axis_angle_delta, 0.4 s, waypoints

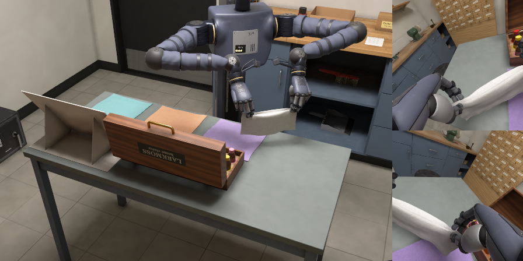R 497 -97 968, 4 18 -98, 100 -1 4, 3, tips 18 40 123, 23 59 125, 7 57 124, -10 43 56, -22 42 51. L 499 98 968, 3 -17 -98, -100 0 -4, 4, tips 12 -40 123, 23 -58 124, 6 -59 125, -11 -43 56, -22 -42 51. Base. Camera 1918 -606 1885, -82 16 -56, 21 98 -1

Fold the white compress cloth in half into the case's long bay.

right position: 0.0 -0.1 0.0; gripper: 0.0; thumb: -0.1 1.5 -0.6; index: 0.0 -0.7 -0.2; middle: 0.0 -0.6 -0.3; ring: 0.0 0.0 0.0; little: 0.0 0.0 0.0
left position: 0.0 -0.1 0.0; gripper: 0.0; thumb: 0.5 -1.4 -0.6; index: -0.1 0.7 -0.2; middle: 0.0 0.9 -0.4; ring: 0.0 0.0 0.0; little: 0.0 0.0 0.0
base: 0.0 0.0 -6.5
